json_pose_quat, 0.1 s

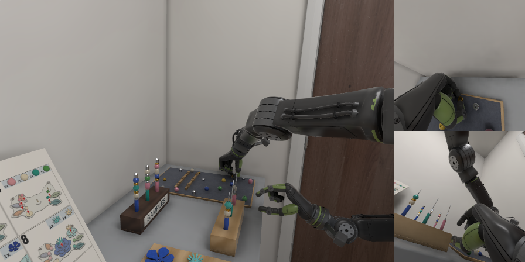R 415 156 59, 69 68 -26, 31 5 95, 15, tips 15 26 125, 15 68 125, 7 43 74, -10 40 66, -22 39 60. L 683 32 5, -1 1 -100, -98 18 1, 3, tips 17 -31 106, 19 -55 108, 6 -43 74, -10 -40 66, -21 -39 60. Base. Camera -19 677 404, 82 -54 -21, -54 -84 3
{"right": {"position": [0.415, 0.156, 0.059], "rotation": [0.182, 0.371, 0.703, 0.580], "gripper": 0.015, "thumb": [0.015, 0.026, 0.125], "index": [0.015, 0.068, 0.125], "middle": [0.007, 0.043, 0.074], "ring": [-0.010, 0.040, 0.066], "little": [-0.022, 0.039, 0.060]}, "left": {"position": [0.683, 0.032, 0.005], "rotation": [0.001, 0.639, -0.769, -0.008], "gripper": 0.003, "thumb": [0.017, -0.031, 0.106], "index": [0.019, -0.055, 0.108], "middle": [0.006, -0.043, 0.074], "ring": [-0.010, -0.040, 0.066], "little": [-0.021, -0.039, 0.060]}, "base": [0.000, 0.000, 0.000]}

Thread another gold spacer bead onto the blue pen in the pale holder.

{"right": {"rotation": [0.182, 0.371, 0.703, 0.579], "index": [0.015, 0.068, 0.126], "little": [-0.021, 0.039, 0.060]}, "left": {"gripper": 0.002, "index": [0.019, -0.052, 0.108], "little": [-0.021, -0.040, 0.060]}}
